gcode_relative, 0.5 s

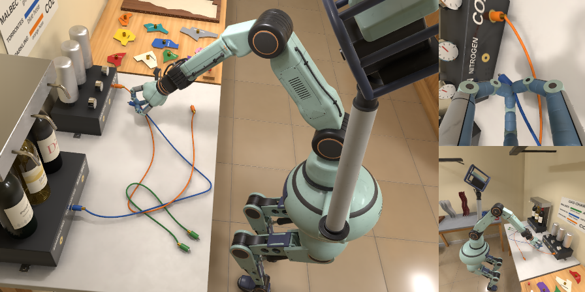R 639 -13 838, 65 5 -76, -76 2 -65, 2, tips 0 -8 129, 10 3 133, -9 2 134. Base. Camera 122 913 1831, 13 -65 -75, -94 -33 12

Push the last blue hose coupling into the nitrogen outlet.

G91 G1 X47.7 Y-8.4 Z-16.3 A2.0 B-3.0 C14.2 S0.2
